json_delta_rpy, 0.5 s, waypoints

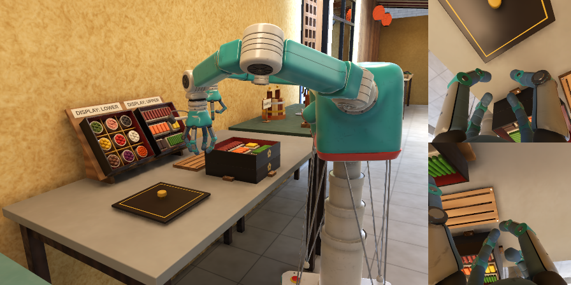R 554 -175 955, 0 0 -100, -97 -26 1, 105, tips 0 -99 105, 8 0 124, 0 19 91, -8 0 124. L 490 280 929, -1 0 -100, 99 -13 -1, 42, tips 0 30 122, 26 0 122, 0 -25 122, -26 0 122. Base. Camera 222 1207 1188, 23 -94 -24, -97 -22 -4

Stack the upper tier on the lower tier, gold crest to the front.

{"right": {"position": {"x": 0.1, "y": 1.0, "z": -0.4}, "rotation": {"roll": -0.1, "pitch": 0.0, "yaw": 0.1}, "thumb": {"thumb_x": 0.0, "thumb_y": -0.2, "thumb_z": -0.6}, "index": {"index_x": 0.4, "index_y": 0.0, "index_z": -0.8}, "middle": {"middle_x": 0.0, "middle_y": 0.1, "middle_z": -0.1}, "ring": {"ring_x": 0.1, "ring_y": 0.0, "ring_z": 0.1}}, "left": {"position": {"x": 59.3, "y": 54.6, "z": 0.0}, "rotation": {"roll": -0.3, "pitch": -0.1, "yaw": -33.2}, "grip": 0.33, "thumb": {"thumb_x": 0.0, "thumb_y": -3.4, "thumb_z": 0.2}, "index": {"index_x": 1.1, "index_y": 0.0, "index_z": 0.5}, "middle": {"middle_x": 0.0, "middle_y": -2.1, "middle_z": 0.5}, "ring": {"ring_x": -1.2, "ring_y": 0.0, "ring_z": 0.5}}, "base": {"forward": -0.6, "left": 0.0, "turn_left": 0.1}}
